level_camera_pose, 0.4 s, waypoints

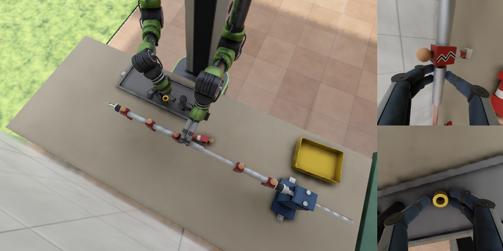R -117 864 463, 0 100 0, -80 0 61, 39, tips 0 -28 145, 12 27 147, -12 28 147. L -12 758 221, -40 47 -79, 21 88 42, 17, tips 0 16 144, 12 -18 146, -12 -18 146. Base. Camera 889, -1 94 35, 100 1 0
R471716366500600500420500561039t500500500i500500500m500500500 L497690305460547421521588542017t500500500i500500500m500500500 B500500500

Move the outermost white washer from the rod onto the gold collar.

R453702367534594504439519577052t500492500i500506500m500506500 L497690305460547421521588542002t500489496i500511496m500511496
